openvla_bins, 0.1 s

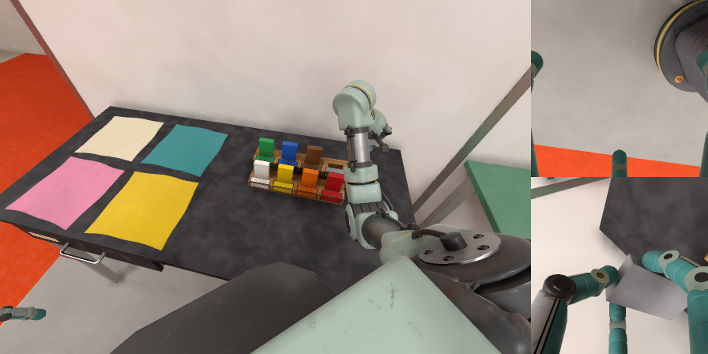R 342 -123 721, 58 22 79, -81 3 59, 36, tips 0 -10 147, 31 15 149, -31 15 149. L -502 288 408, 0 66 76, 88 -36 31, 142, tips 0 82 147, 71 -41 147, -71 -41 147. Base. Head -28 49. Camera 1449, 0 -66 -75

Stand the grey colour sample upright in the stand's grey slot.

124 127 126 129 130 113 38 128 128 128 128 128 128 128 128 128 128 128 128 128 128 128 255 128 128 128 128 128 128 128 128 128 128 128 128 128 128
